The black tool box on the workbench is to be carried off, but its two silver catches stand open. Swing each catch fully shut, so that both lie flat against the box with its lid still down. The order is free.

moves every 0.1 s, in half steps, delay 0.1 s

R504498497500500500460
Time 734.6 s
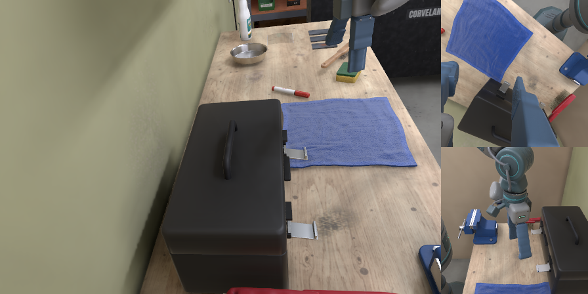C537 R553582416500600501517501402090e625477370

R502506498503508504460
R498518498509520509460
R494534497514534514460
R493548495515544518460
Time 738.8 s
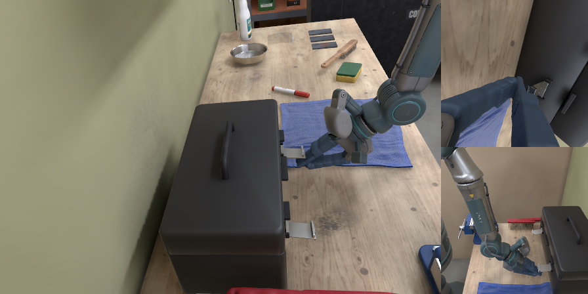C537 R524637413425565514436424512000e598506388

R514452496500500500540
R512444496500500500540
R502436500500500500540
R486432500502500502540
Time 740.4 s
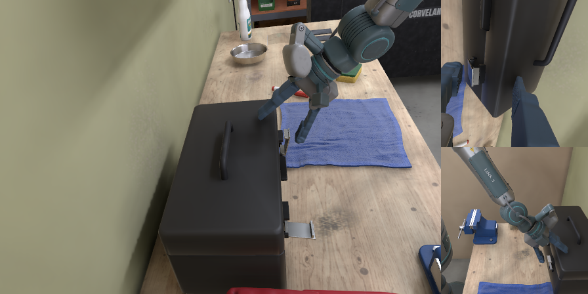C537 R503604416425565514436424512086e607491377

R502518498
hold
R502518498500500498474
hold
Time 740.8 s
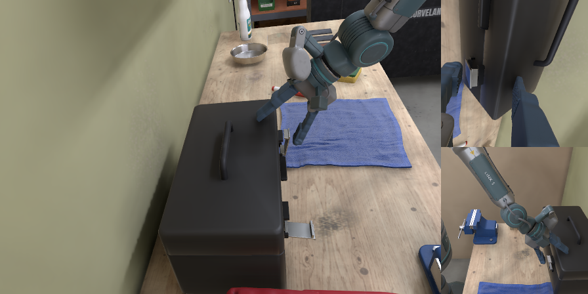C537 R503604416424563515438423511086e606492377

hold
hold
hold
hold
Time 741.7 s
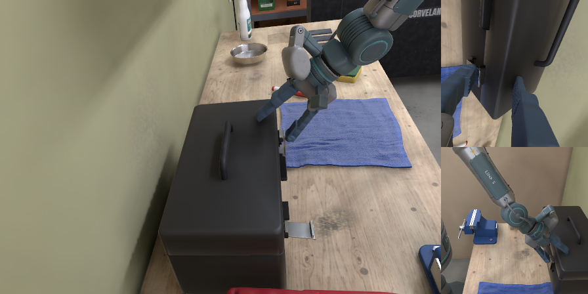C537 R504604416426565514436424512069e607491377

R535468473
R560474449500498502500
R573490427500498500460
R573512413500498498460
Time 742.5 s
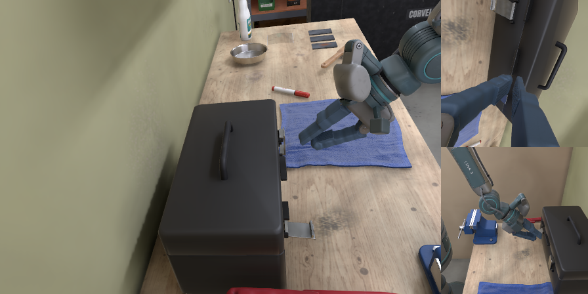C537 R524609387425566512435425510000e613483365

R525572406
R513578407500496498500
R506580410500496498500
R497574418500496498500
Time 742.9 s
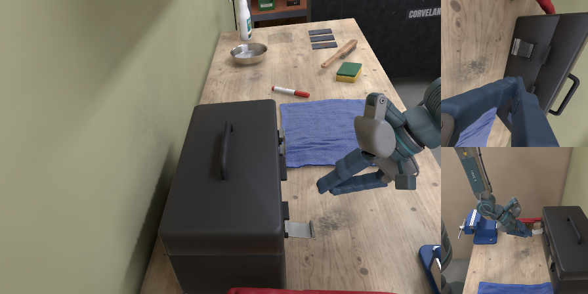C537 R527625369426567510434426509000e600491357

R494564428
R492548445
R495530462498498500500
R497512480
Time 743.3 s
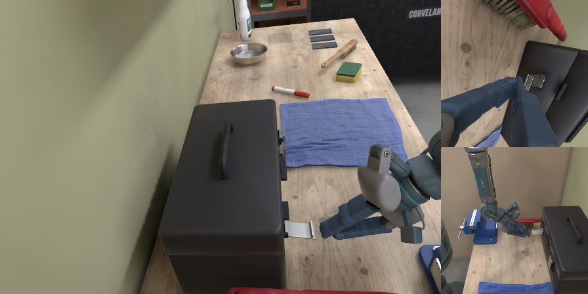C537 R525636357427567509433426509000e590500350

hold
hold
hold
R494508501500498500500
R484516502
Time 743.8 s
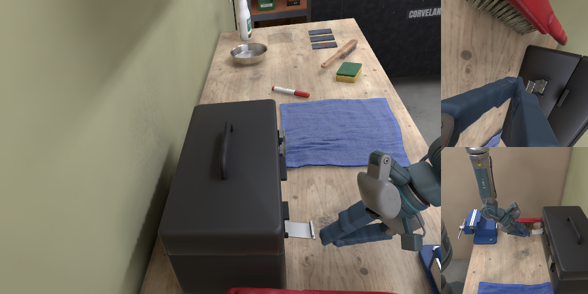C537 R524636356427567508433426509000e589501350

R472516504502498500500
R466508505502498500500
R472494504
R482482502500498500500
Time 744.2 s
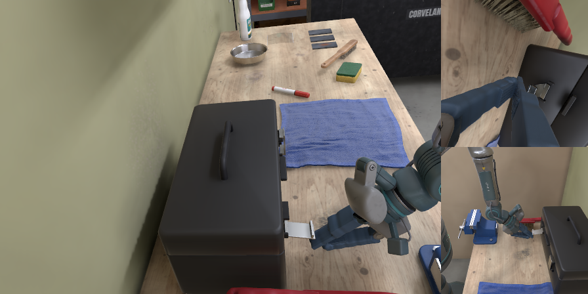C537 R518640357427568508433426507000e587504350

R494468501
R504464499
R512456500
R514448498500500500540
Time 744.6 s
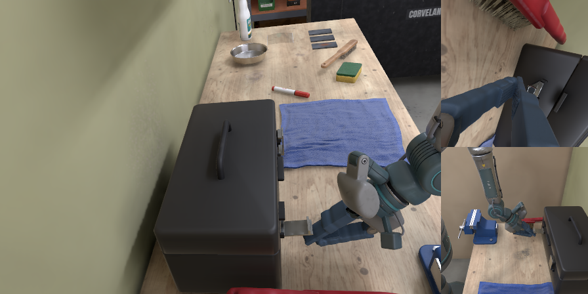C537 R518634357427568507433426506000e591499350

R504438499500500500540
R492434499500500500540
R478434501500500500540
R472434502500500500540
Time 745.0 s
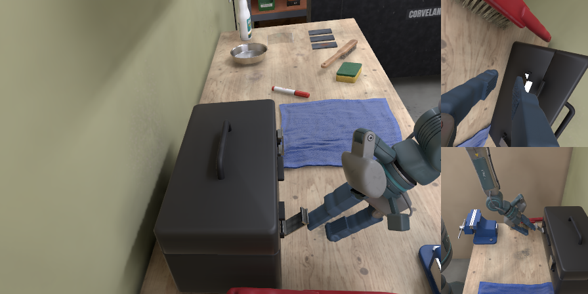C537 R517623357427568507433426506045e600490350

R474432502500500500535
R476428501
R476430501
R468436502
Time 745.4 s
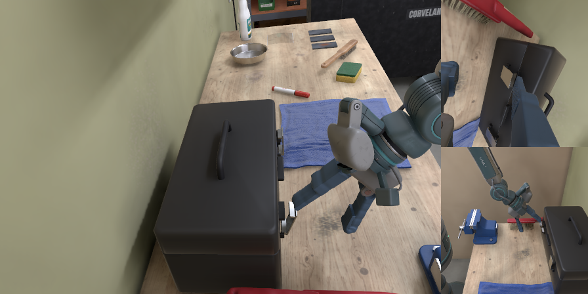C537 R512609358427568507432427506090e608483349

R456454502
R444472504
R442492504
R450508505500500502500
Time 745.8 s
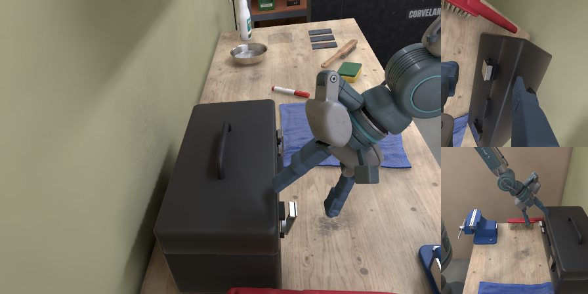C537 R502601359427568507432427506090e607484349

R468516502
R484518500
R496516499
R500516500
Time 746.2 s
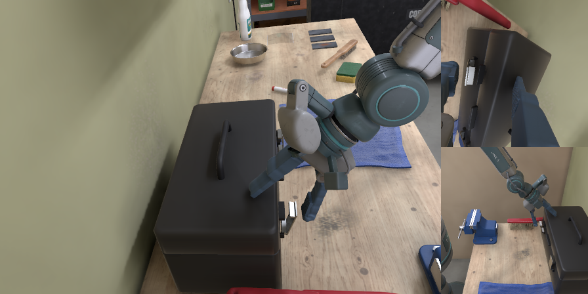C537 R495604359427568507433426506090e603488350

hold
R502516500500500498474
hold
hold
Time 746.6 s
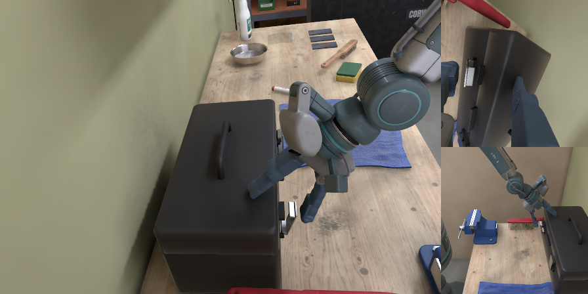C537 R495604359425566508434425506089e602488350

hold
hold
hold
R502516500499500496495
hold
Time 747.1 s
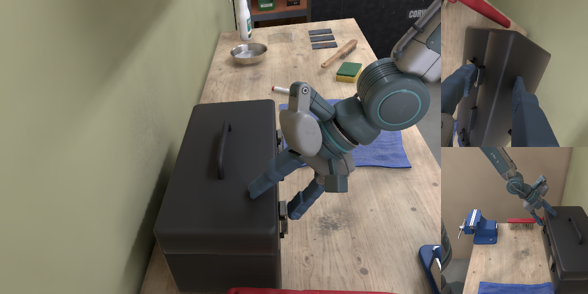C537 R495604359426566508434425506068e602488350

hold
R502504500500500498522
R504490499
R512476498
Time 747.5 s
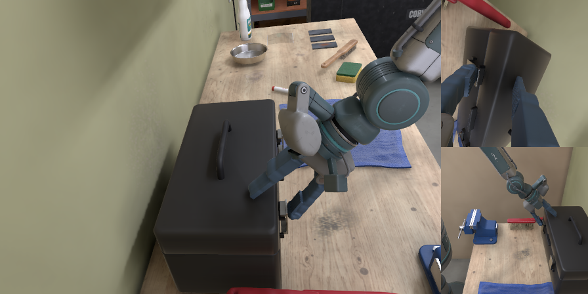C537 R495604359427567508433426506067e603488350

R526464496
R548456495
R560454494
R568458495
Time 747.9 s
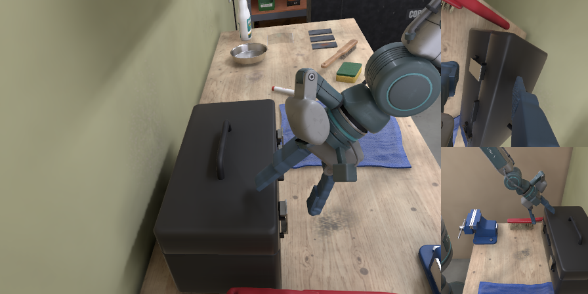C537 R501598359427567507433426506090e612481349

R572466494
R570472494
R564474493
R550482493
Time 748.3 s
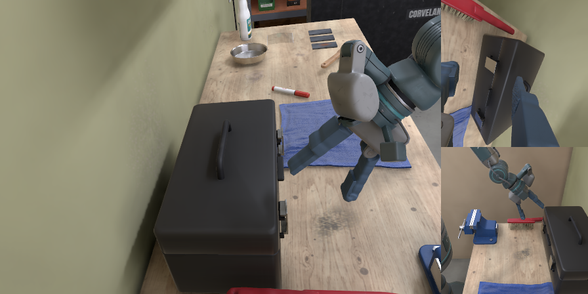C537 R515591358426567507433426506090e624474348

R536488495
R518494498
hold
hold
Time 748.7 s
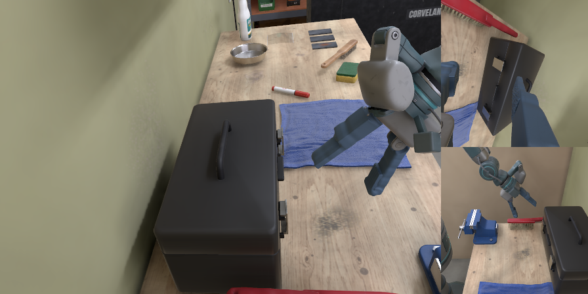C537 R521589357427567507433426506090e628472347

hold
hold
hold
hold
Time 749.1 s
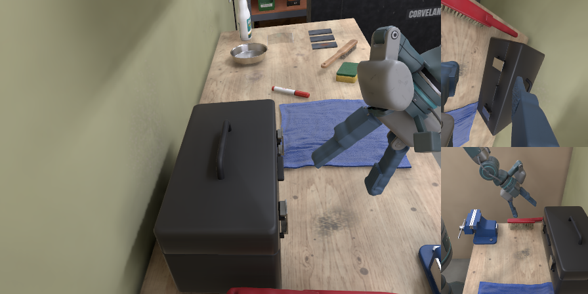C537 R521589357427568507433426506090e628472347

hold
hold
hold
hold
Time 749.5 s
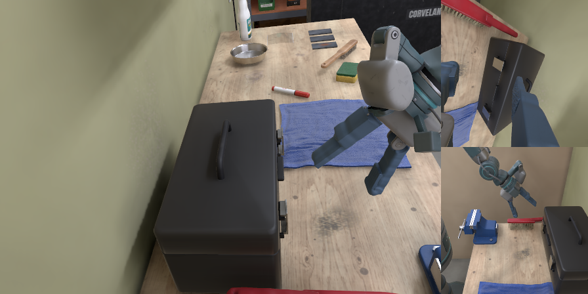C537 R521589357427568507433426506090e628472347

hold
hold
R504498499
done
